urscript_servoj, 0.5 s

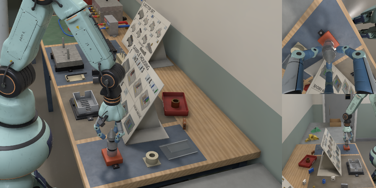R joints 29 14 129 6 33 -149, 310 -175 963, -1 1 -100, -42 91 1, 45, tips 0 -31 147, 27 16 146, -26 15 146. Torso joints 300. Base. Camera 120 -1218 1784, 23 82 -52, 97 -25 3
servoj([0.5064, 0.2475, 2.2496, 0.1051, 0.5677, -2.6020])
rq_move(174)
set_thumb([0.000, -0.031, 0.147])
set_index([0.027, 0.016, 0.146])
set_middle([-0.026, 0.015, 0.146])
set_torso([0.300])
set_base([0.000, 0.000, 0.0000])

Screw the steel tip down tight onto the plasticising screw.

servoj([0.5045, 0.2467, 2.2504, 0.0998, 0.5661, -2.7003])
rq_move(188)
set_thumb([0.000, -0.026, 0.147])
set_index([0.024, 0.014, 0.147])
set_middle([-0.023, 0.013, 0.147])
set_base([0.000, 0.000, 0.0001])
